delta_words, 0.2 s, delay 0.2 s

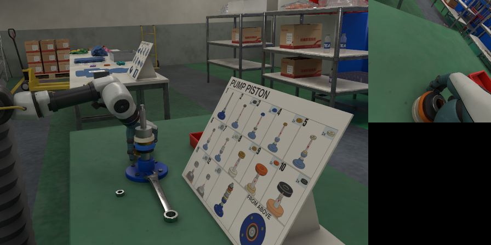R -153 394 1011, -2 100 0, 50 1 86, 71, tips 15 4 124, 24 90 125, 6 90 125, -10 41 66, -21 39 60. Base. Camera 1209, -1 29 96, 100 4 0

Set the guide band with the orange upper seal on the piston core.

R away 1 tipaway 0 close 10t500505500i500494500m500495500r500500500l500500500
